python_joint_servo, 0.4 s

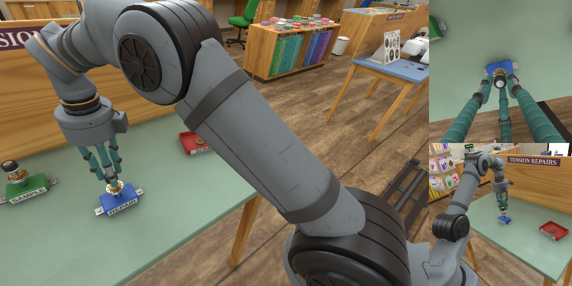R joints -38 15 50 62 -24 82 150, 620 273 978, 0 -1 -100, 49 -87 0, 34. Torso joints 789. Base. Camera 200 292 1400, 58 -49 -65, -59 -80 7
arm.servo_j([-0.657, 0.269, 0.868, 1.076, -0.411, 1.424, 2.612])
arm.gripper.move(0.034)
torso.move(0.789)
base.move(0.000, 0.000, 0.000)

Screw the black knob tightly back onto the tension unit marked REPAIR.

arm.servo_j([-0.548, 0.123, 0.845, 1.124, -0.397, 1.386, 1.825])
arm.gripper.move(0.039)
